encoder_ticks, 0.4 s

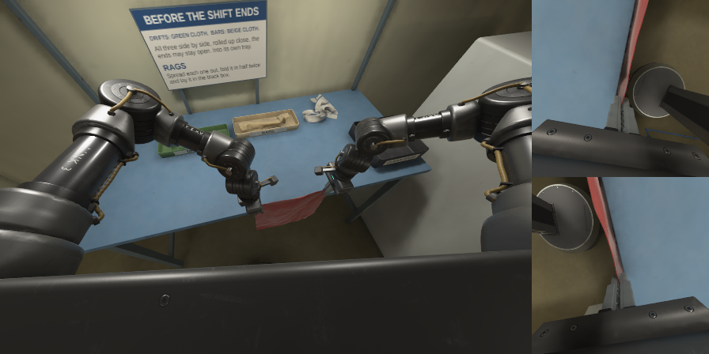R joints 90 40 -123 113 -53 -11 57, 440 -260 53, 1 12 -99, 98 19 4, 2. L joints 86 4 -117 112 -57 -20 113, 385 12 52, 6 -17 -98, -98 -17 -3, 2. Torso joints 839. Base. Head -3 57. Camera 120 -3 672, 54 -3 -84, -5 -100 0
3069,2507,651,3337,1450,1923,2698,2,3021,2093,712,3326,1404,1817,3339,2,839,0,0,2048,2015,2701

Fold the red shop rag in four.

3067,2507,651,3329,1452,1928,2692,5,3021,2091,713,3318,1405,1823,3334,3,839,5,0,2039,2014,2701
